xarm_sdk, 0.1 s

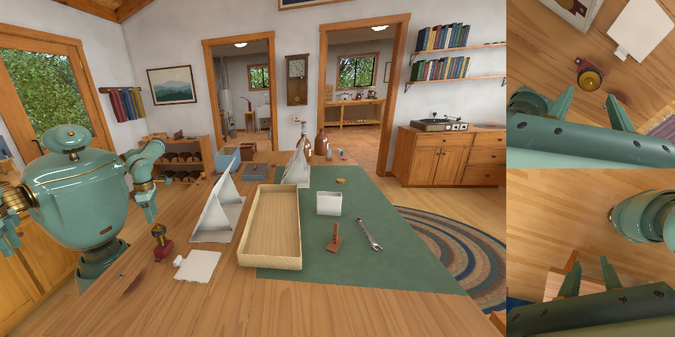R 319 -316 194, 0 0 -100, -78 63 0, 33. L 592 16 187, 0 -1 -100, 66 -75 1, 56. Base. Camera 1321 -392 630, -48 80 -36, 87 49 -8
right.set_servo_cartesian([319.5, -316.5, 194.0, -180.0, 0.0, -128.8])
right.set_gripper_position(253)
left.set_servo_cartesian([592.2, 16.5, 186.9, 179.7, 0.2, 41.3])
left.set_gripper_position(433)
base.move(0.0, 0.0, 0.0)

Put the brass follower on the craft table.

right.set_servo_cartesian([320.1, -316.3, 193.9, -180.0, 0.0, -128.8])
left.set_servo_cartesian([592.5, 16.7, 186.8, 179.6, 0.2, 41.3])
